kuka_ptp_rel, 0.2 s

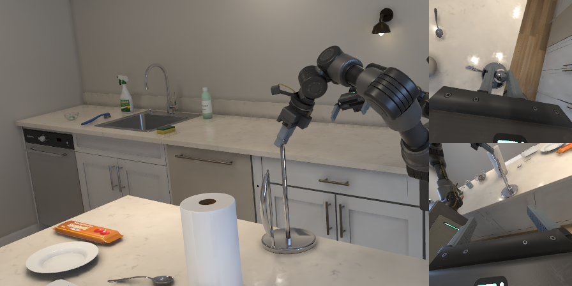R joints 91 34 -54 104 -56 35 -79, 471 -25 1212, -18 91 -37, 97 9 -23, 110. L joints 10 130 21 115 -69 29 -41, 424 475 1239, 53 4 -85, 7 -100 -1, 26. Torso joints 664. Camera -539 1865 1670, 64 -73 -24, -76 -64 -9

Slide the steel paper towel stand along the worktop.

R: PTP_REL {A1 0.07, A2 -0.16, A3 -0.09, A4 -0.15, A5 -0.03, A6 -0.04, A7 -0.03}
L: PTP_REL {A1 0.25, A2 0.21, A3 -0.79, A4 0.01, A5 0.63, A6 0.04, A7 -0.05}
L: GRIP(62.2)
